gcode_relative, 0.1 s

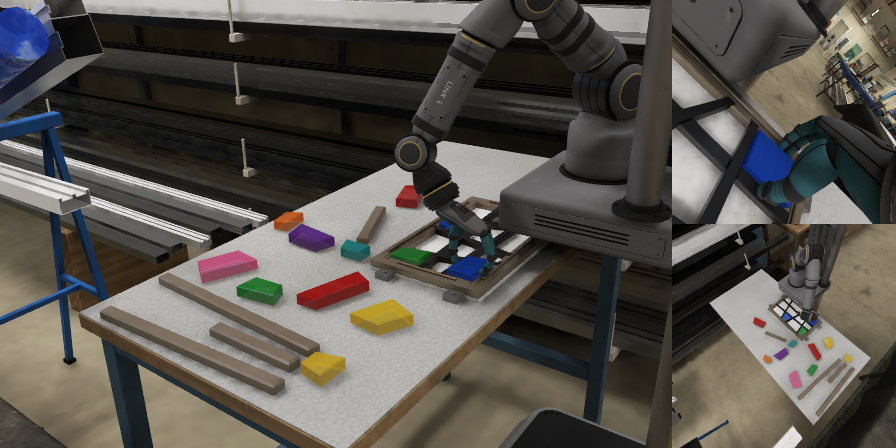R 175 281 36, 0 -1 -100, -100 2 0, 46, tips 13 9 104, 18 67 105, 3 68 105. Base. Camera -335 1242 575, 59 -70 -39, -77 -63 -4

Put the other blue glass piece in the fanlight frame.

G91 G1 X6.3 Y-0.3 Z6.8 A0.0 B0.0 C-2.6 S49.1
M100 (thumb) -0.1 -2.2 0.1
M100 (index) 0.1 3.0 0.1
M100 (middle) 0.0 2.5 0.2
